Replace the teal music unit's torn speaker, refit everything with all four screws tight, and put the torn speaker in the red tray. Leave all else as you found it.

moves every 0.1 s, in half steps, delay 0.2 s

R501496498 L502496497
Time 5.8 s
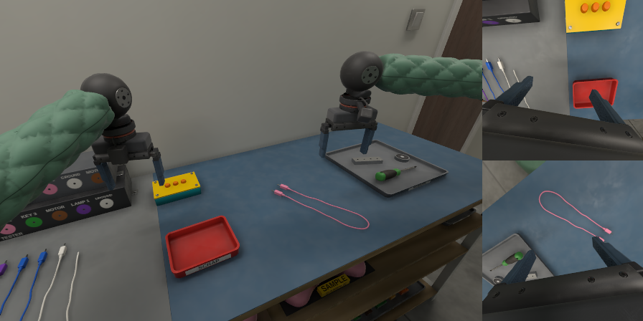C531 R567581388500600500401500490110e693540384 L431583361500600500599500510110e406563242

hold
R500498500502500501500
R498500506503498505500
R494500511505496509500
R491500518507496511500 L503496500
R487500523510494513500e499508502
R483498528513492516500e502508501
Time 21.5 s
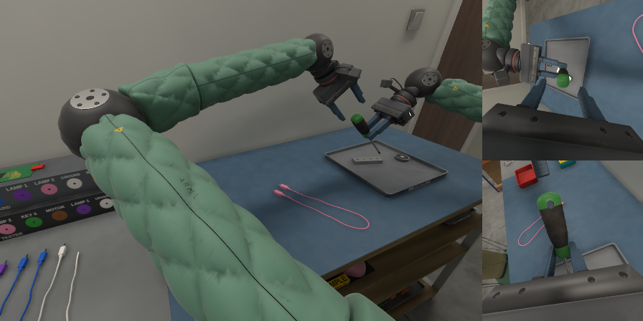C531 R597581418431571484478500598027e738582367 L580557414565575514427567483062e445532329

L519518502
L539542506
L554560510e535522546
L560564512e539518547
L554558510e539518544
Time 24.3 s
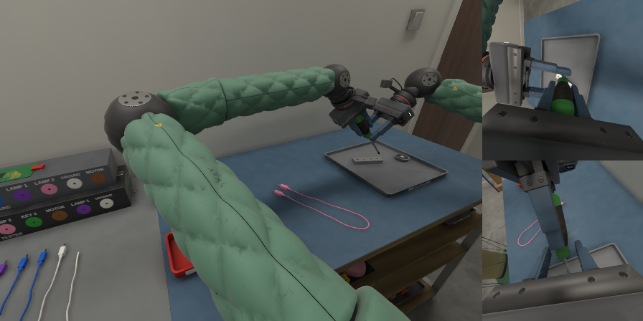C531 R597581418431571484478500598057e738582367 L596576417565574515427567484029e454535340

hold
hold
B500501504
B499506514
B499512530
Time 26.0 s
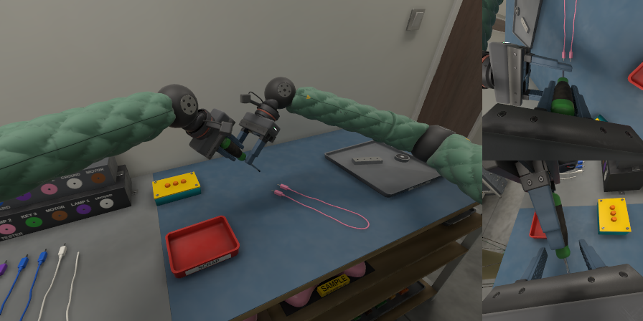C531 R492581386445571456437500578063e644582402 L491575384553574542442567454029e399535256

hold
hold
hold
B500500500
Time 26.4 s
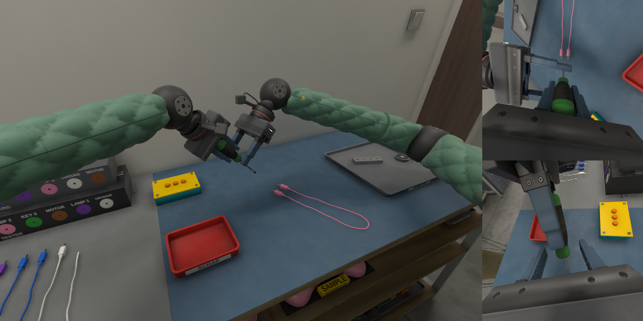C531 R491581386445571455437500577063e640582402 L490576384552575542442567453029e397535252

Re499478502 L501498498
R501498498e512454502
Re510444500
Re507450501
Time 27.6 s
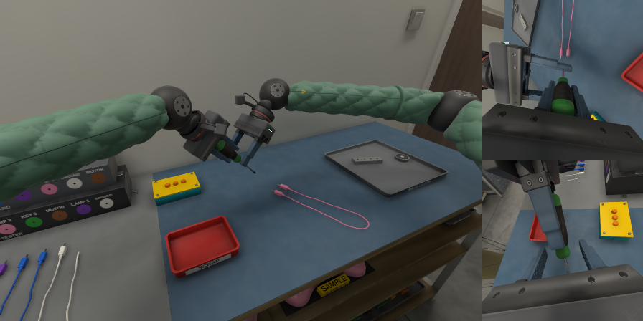C531 R491581385445571455437500577063e646556401 L490575384552574542442567453029e397535252

Re491448493
Re489450491
Re488460493
hold
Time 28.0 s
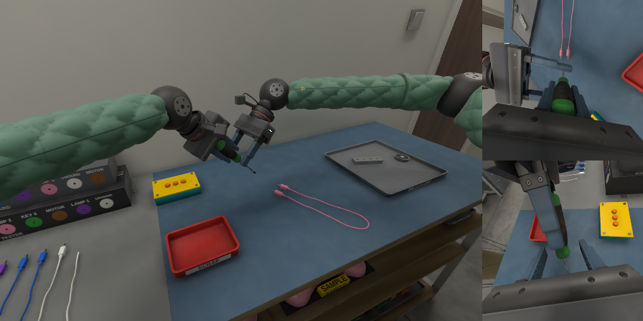C531 R491581385445571455437500577063e647544399 L490576384552575542442567453029e397535252

hold
hold
hold
R503494500
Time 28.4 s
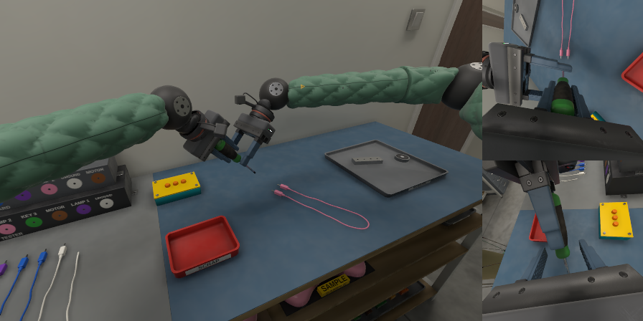C531 R491581385445571455437500577063e647538397 L490576384552575542442567453029e397535252

R517478511
R531462522500500500540
R532456533499504502540
R522464543499506504540 L497496500499498502500
R498488554498510509537e496514505 L480494512488490503500
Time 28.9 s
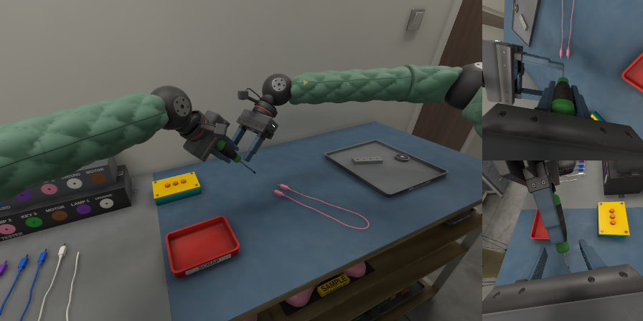C531 R494577388445571455437500578063e650538397 L490576384552574542442567453029e397535252

R476514563496514512500 L462490526476482504500
R454538573492520517500 L442486544465470508500
R442552582488524521500 L428484552459460513500e550446563
R437562583487524523500 L420478559455454518500e562436573
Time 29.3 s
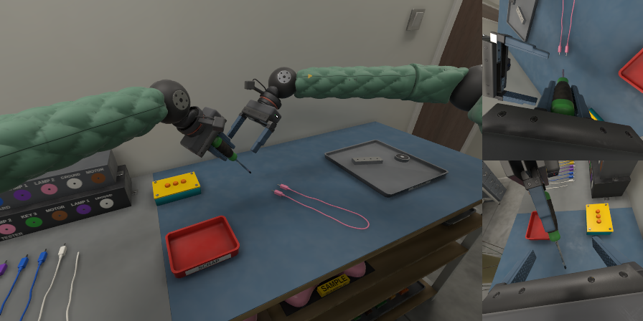C531 R494575399439567458442499582110e652540397 L486575386548579539445561444029e399532254

R437564573488522521500 L421478557457452519500e570440579
R442568551490516515500 L419476556460450522500e576448584
R445572530493512512500 L415476558463446524500e583456589
R451570507 L418478555467448525500e584468590
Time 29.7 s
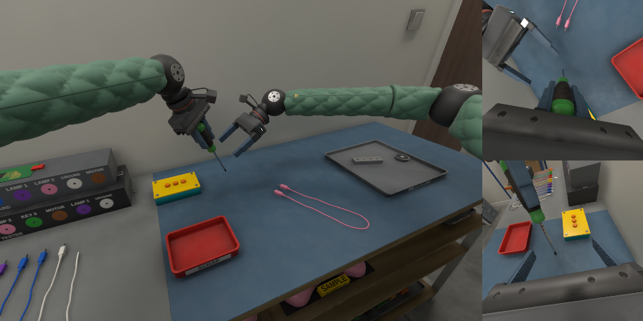C531 R482587416424553463456499590110e646553401 L470572399530592524462534414029e410519266

R455570492499504504500 L423482551472452526500e585480589
R463562486 L439500538480462522500e569500580
R472550488 L459522526486472517500e547518563
R482528491 L474542513494484511500e524530547
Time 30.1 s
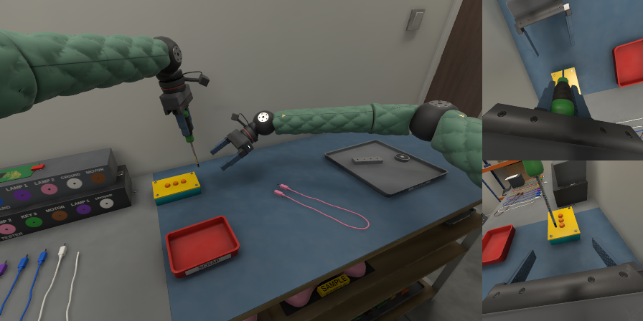C531 R471603420419547465461500592110e637564403 L453568410509599506493507400029e426510281

L488548503e508532532
L497532498e503530525
L501510496500500500500
hold
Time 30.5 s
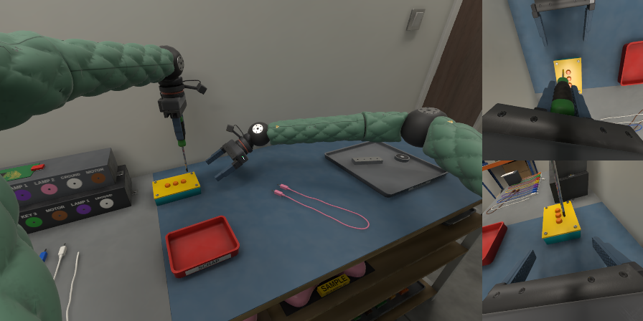C531 R467610418419547466461500592110e634568404 L447576414500600501506501400029e430511287

hold
hold
hold
hold
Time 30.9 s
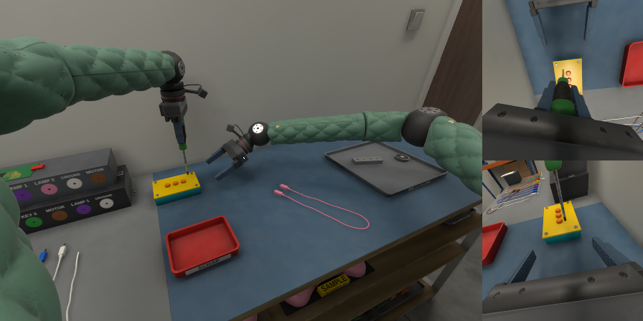C531 R467610418419547466461500592110e634568403 L448578414500600500506500400029e430512288

hold
L500496497
hold
R500496497
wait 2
R482502488 L501492498500538500500
R461510479 L502490504500578500500e502538527
R438520469 L503494512500598500500e508542537
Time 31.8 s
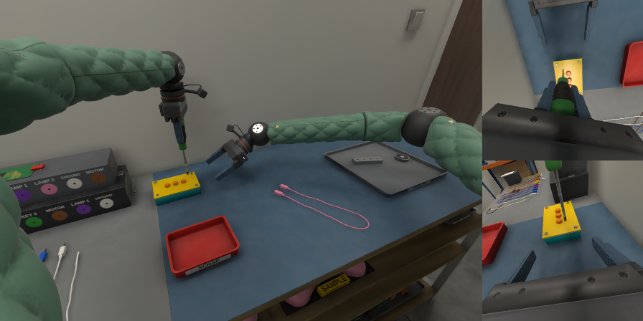C531 R467610418419547466461500592110e634568404 L448578414500600500506500400029e430512288

R431524468 L505498522500598500500e516544544
R437522470 L507498523500598500500e518546545
R455514479500500500478 L506496518502596501500e513544538
R476504486 L503498505502600501500e505542529
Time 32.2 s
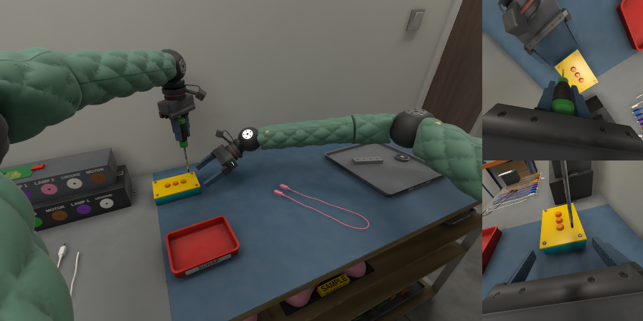C531 R456614413419547466461500592110e624569404 L448577418500600500446500416029e430517291

L502500497500592500500
L499500494500558500500
L498498496500524500500e508520519
hold
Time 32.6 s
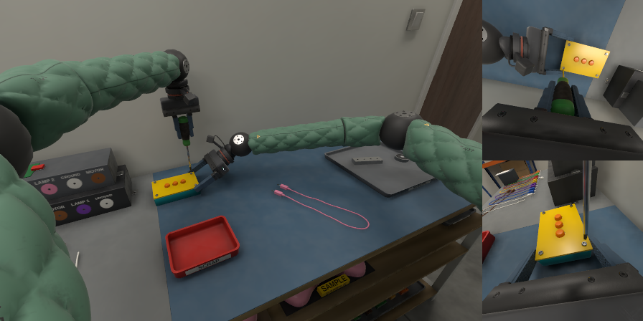C531 R450616410419547466461500592100e618570404 L449577420500600500405500468029e430522294

hold
hold
hold
L500496497
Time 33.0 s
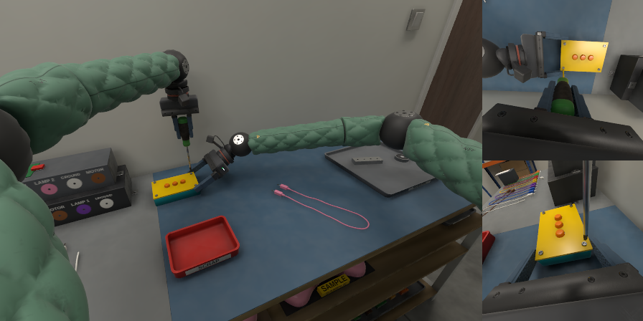C531 R450616410419547466461500592100e618570404 L449578420500600500402500478029e429523294

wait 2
L499500494
L499504492
L498508493
L498506496
L500506497
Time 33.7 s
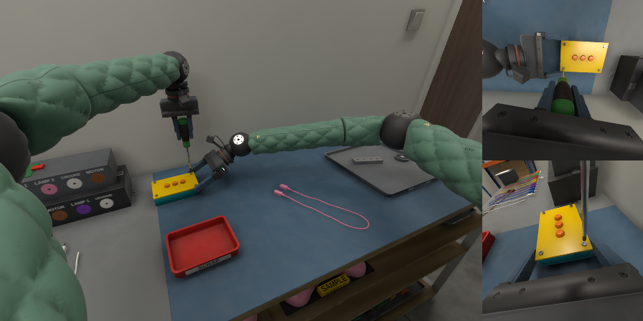C531 R450616410419547466461500592100e618570404 L449579419500600500402500478029e429523293

L501506496
L501506496
R500496497 L500504497501494498500
L500502500500456500500e518508519
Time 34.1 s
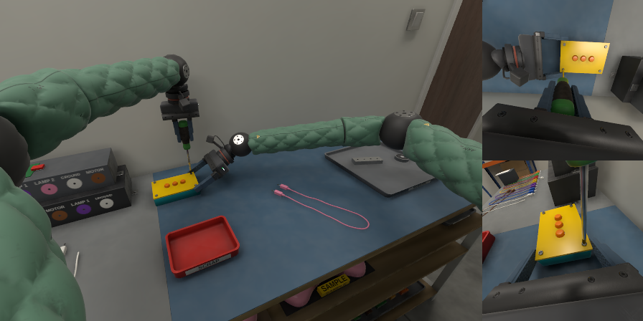C531 R450616410419547465461500592100e618570404 L449581419500600500402500478029e428524293

L500502500500416500500
L502502501500394500500e523496519
L499502502500390500500
L499502502500390500500e523496519
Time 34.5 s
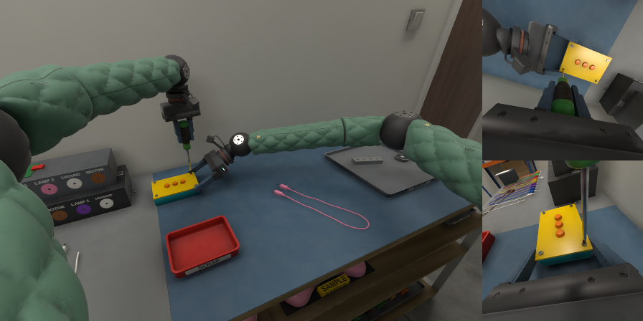C531 R450616410419547465461500592100e618570404 L449581420500600500418500442029e429523293

L497502500502388501500
L498502499502390501500e523494519
L496502499502386501500e526492518
L496502499500388500500e528492520
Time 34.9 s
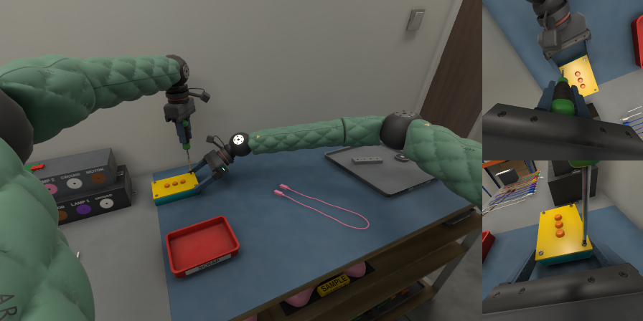C531 R450616410419547466461500592100e618570404 L449581420500600500484500401029e432518294

L497502498499390502500
L497502498499388502500e527496521
L495502496499396502500
L497502495500432500500e519502518
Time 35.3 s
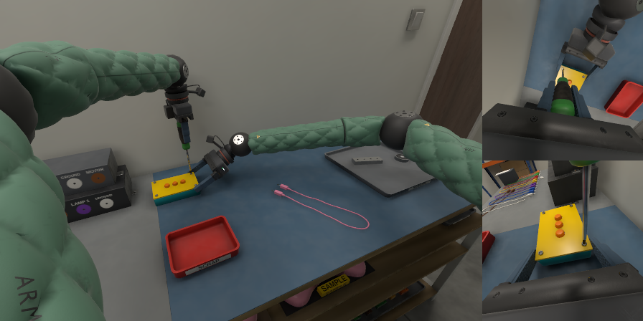C531 R450616410419547466461500592100e618570404 L448581421500600500551500414029e436513294

hold
L498502496499496502500
hold
L498502496499492502500
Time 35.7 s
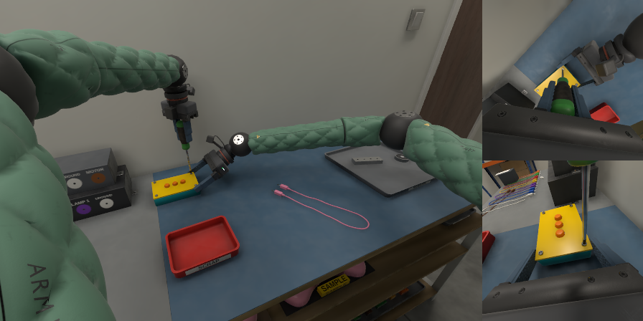C531 R450616410419547466461500592100e618570404 L448581421500600501586500448029e438509293

L497502495499456502500
L497502495500416500500e522502520
L495502493499392502500
L498502493499390502500e534492522
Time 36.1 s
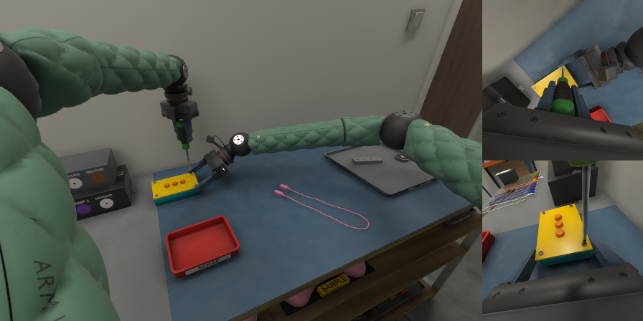C531 R450616410419547466461500592100e618570404 L448581421500600500594500467029e439509294

L498502493499388502500
L498502493497390500500e537494524
L498502493497394500500
L499502492497396500500e518512522
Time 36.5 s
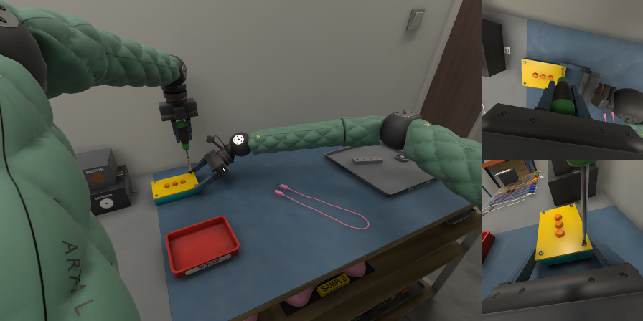C531 R450616410419547466461500592100e618570404 L447581420500600501590499543029e444503293

L499502492499400502500
L499502492497400500500e502524520
L501502493497398500500
L501502493498398499500e498528522
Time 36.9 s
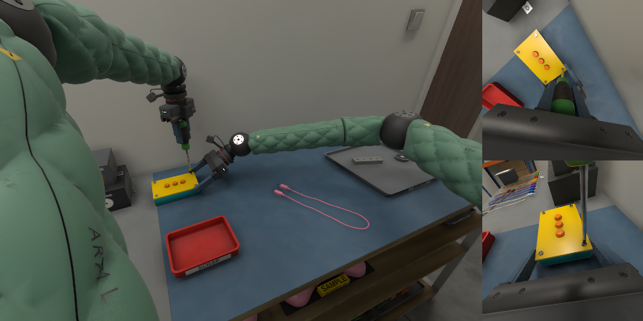C531 R450616410419547466461500592100e618570404 L447581420500600501537499593029e447499293

L503502492498400499500
L502502494498400499500e501528521
L504502495498414499500
L502502494498446499500
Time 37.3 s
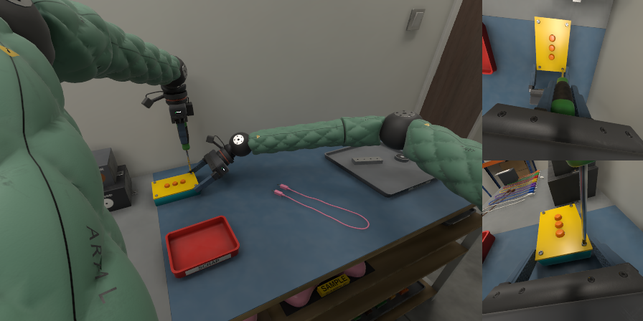C531 R450616410419547466461500592100e618570404 L448581419500600501467499594029e448498293

L502502494498480499500
L501502496
hold
L501500496498512499500e485540522
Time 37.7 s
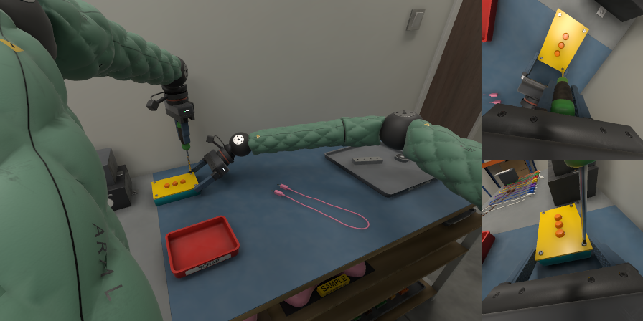C531 R450616410419547466461500592100e618570404 L448581419499600501438499578029e448498293

L500494497498546499500e452570515
L497490498498582499500e426602515
L491490498498604496500e438600517
L493494499500612497500e468574521
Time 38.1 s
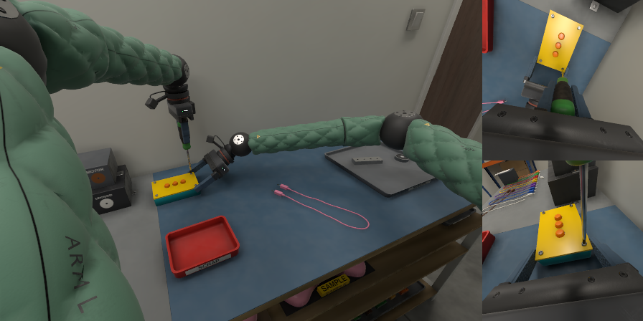C531 R451616410419547466461500592100e618570404 L448580420499600500456500590029e444501293

L500492500500616500500
L503494500502614501500e493546522
L501496498500618500500
L498498499500616500500e497544523
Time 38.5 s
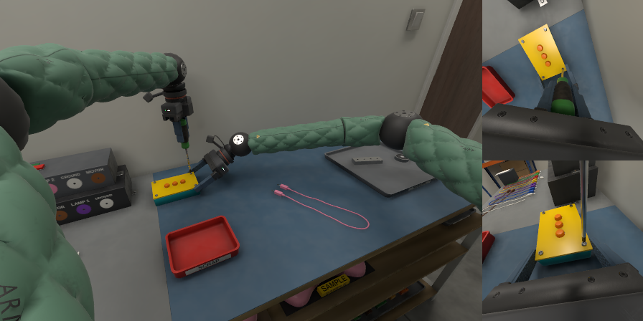C531 R450616410419547466461500592100e618570404 L447579420500600500534500594029e434514293

L498498499500616500500
L501496498500616500500e500540523
L503496500500616500500
L503496500500616500500e504538524
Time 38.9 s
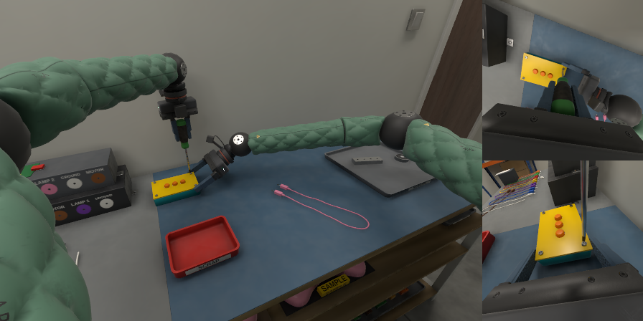C531 R450616410419547465461500592100e618570404 L447579420500600500593500537029e431520293

L502498497500618500500
L502496497500616500500e503534518
L501498496500616500500
L502496497500616500500e505532519
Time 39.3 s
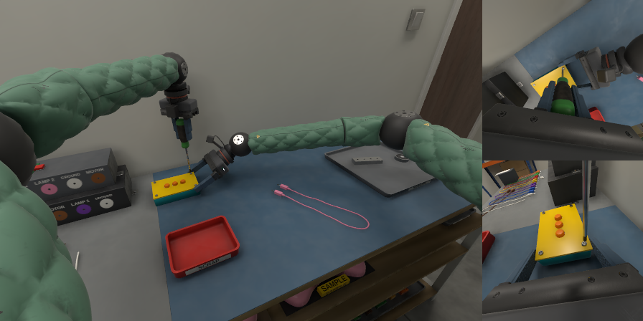C531 R450616410419547465461500592100e618570404 L448579421500600500590500456029e429524294

L502496497500616500500
L504496495500618500500e503534518
L502498494500618500500e503532518
L501496493500618500500
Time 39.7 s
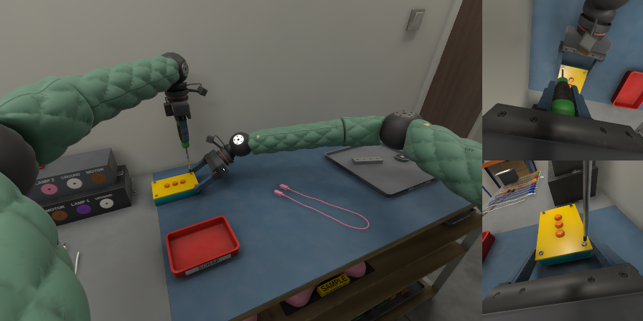C531 R450616410419547466461500592100e618570404 L448579421500600500528500404029e428528295

L502496494500616500500e505530517
L499500494500616500500
L499504494501614498500e503530515
L499508494501588498500
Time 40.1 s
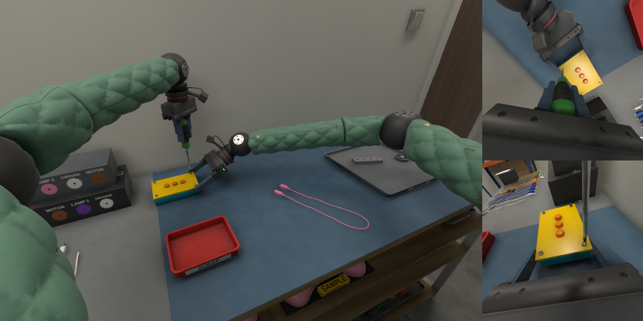C531 R450616410419547465461500592100e618570404 L449579420500600500447500415029e426532295

L500504497500506500500
L500500500500428500500e515506517
L500500500500390500500
L498500499502386501500e516498515
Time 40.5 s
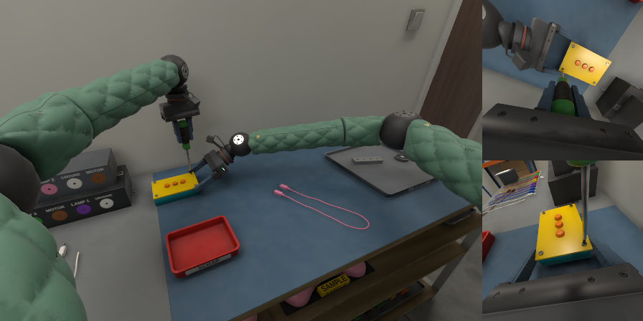C531 R450616410419547465461500592100e618570404 L449581420500600500422500437029e425535295

L498500499502386501500
L498500499500386500500e518496517
L497500500500386500500
L498500499500384500500e519494518
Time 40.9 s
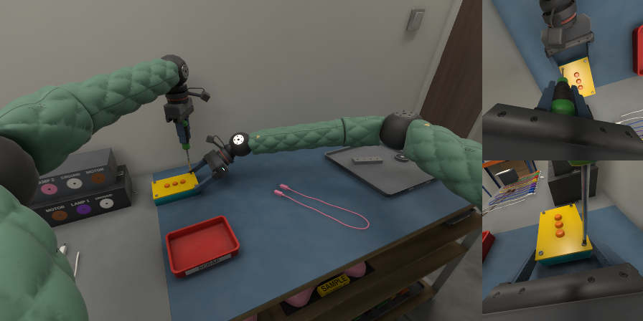C531 R450616410419547465461500592100e618570404 L448581420500600500493500400029e426532294

L498500499500384503500
L497500498500384503500e519494515
L497500498500386500500
L495500496500386500500e519496515
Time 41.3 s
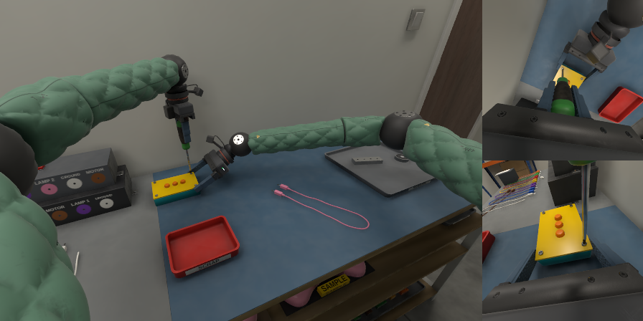C531 R450616410419547465461500592100e618570404 L448581421500600500569500428029e428528294

L495500496499386502500
L497500495499384502500e520492516
L497500495500384500500
L497500495500386500500e520492516
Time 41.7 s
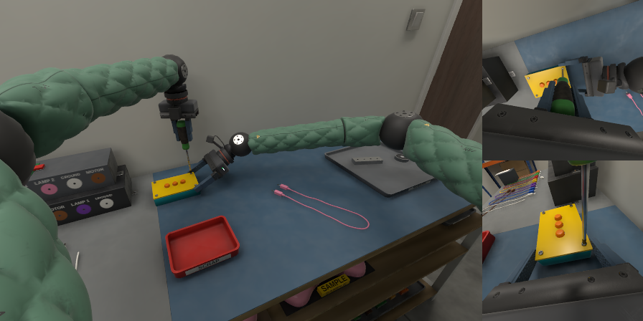C531 R450616410419547465461500592100e618570404 L448581421500600500600500502029e429524294

L497500495499384502500
L498500496499386502500e525492517
L499500494499386502500
L499500494499386502500e525490517
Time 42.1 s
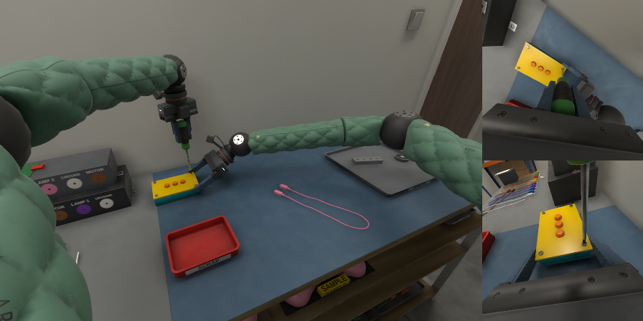C531 R450616410419547466461500592100e618570404 L447581420501600500567500575029e431519293

L499500494499388502500
L501500493499388502500e526490516
L501500493500386500500
L501500496499398502500e529492518
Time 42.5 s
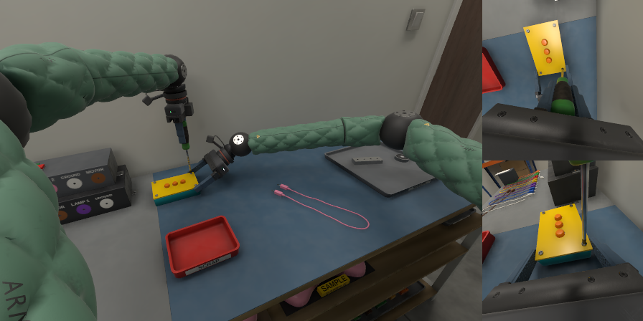C531 R450616410419547466461500592100e618570404 L447581420501600500491500600029e434513293

L501500496499440502500
hold
hold
hold
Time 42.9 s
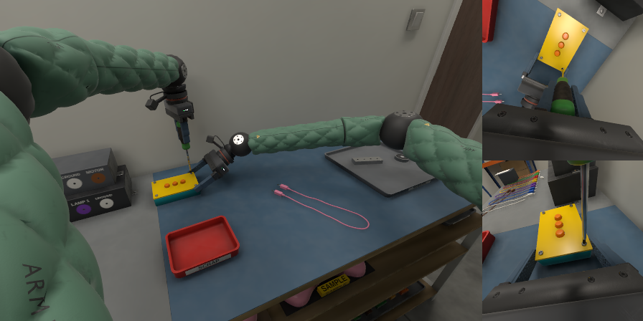C531 R450616410419547466461500592100e618570404 L448581420500600500438500578029e438508293

L498494496500540500500
L500488497500580500500e494538521
L497488498500606500500e491544521
L500490497500610500500e491546524
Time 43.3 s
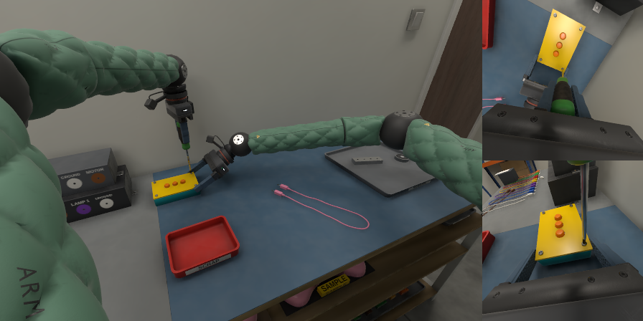C531 R450616410419547466461500592100e618570404 L448580420500600500445500583029e437509293

L500496497500616500500e490550523
L498496499500618500500
L498496499500618500500e494546523
L498498499500618500500
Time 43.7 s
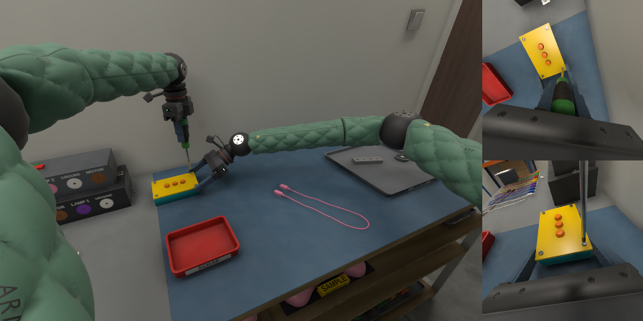C531 R450616410419547465461500592100e618570404 L447579420500600500529500596029e434514293

L501496498500616500500e500540523
L501498498500614500500
L501494498500614500500e503538522
L501498498500618500500
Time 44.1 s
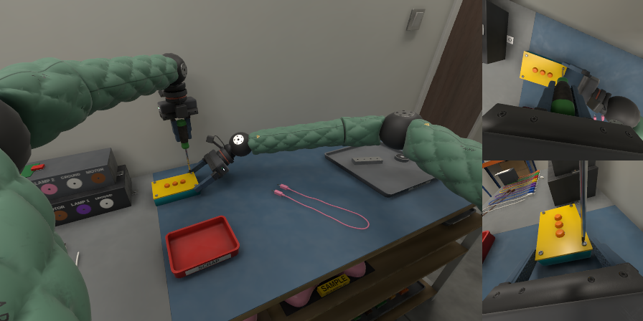C531 R450616410419547466461500592100e618570404 L447580420500600500591500541029e431520293

L501496498500616500500e502536520
L501496498500618500500
L502496497500616500500e504534521
L501498496500616500500
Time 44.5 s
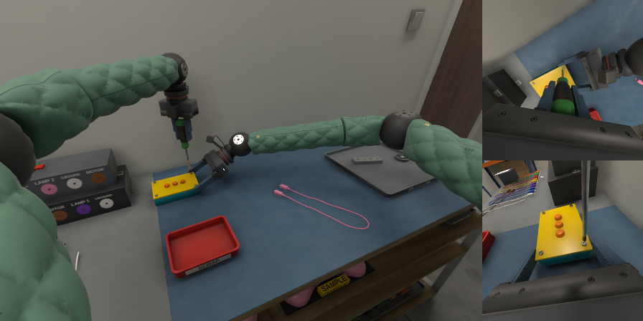C531 R450616410419547465461500592100e618570404 L448579421500600500592500460029e429525294

L501496496500616500500e503532518
L501498496500616500500
L502496497500616500500e506530518
L501496496500618500500
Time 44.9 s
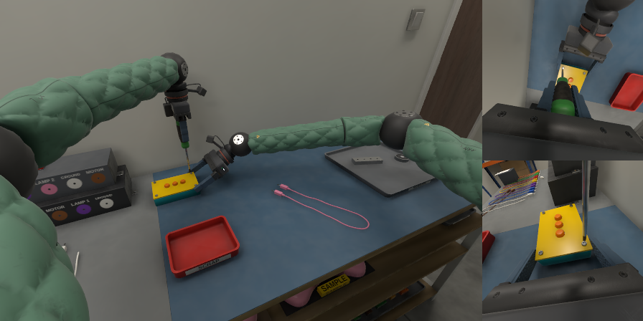C531 R450616410419547465461500592100e618570404 L448579420500600500532500405029e427529294

L502496494500618500500e506528518
L501500493501618498500
L499502494501616498500e503530515
L498508496500602500500
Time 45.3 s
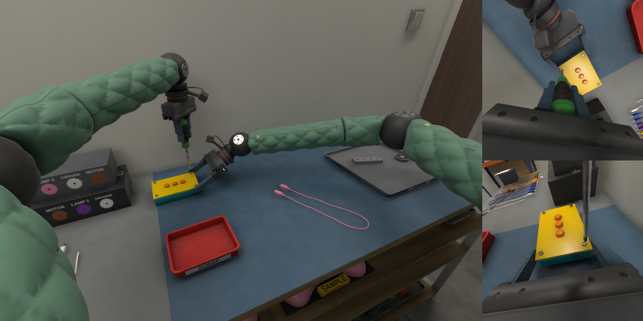C531 R450616410419547465461500592100e618570404 L448579420500600500460500408029e426532295

L500504497500524500500
L501504498500440500500e513508516
L500500500502396501500
L500500500502386501500e516496515
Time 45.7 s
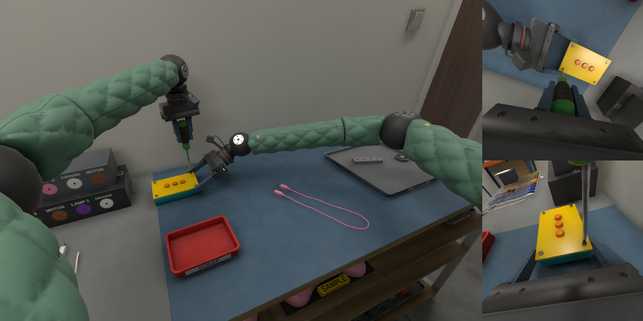C531 R450616410419547466461500592100e618570404 L448581420500600500420500440029e425536295

L498500499502384501500
L498500499502382501500e516496512
L498500499502386501500
L497500500502386501500e519494515
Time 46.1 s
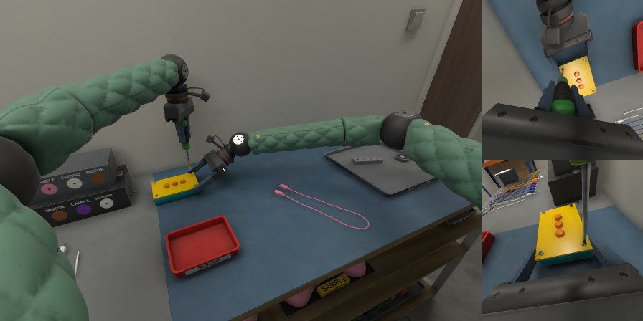C531 R450616410419547466461500592100e618570404 L448581420500600500489500401029e426532295

L496500499500386500500
L497500498502386501500e518492517
L497500498500386503500
L497500498500384503500e519494515
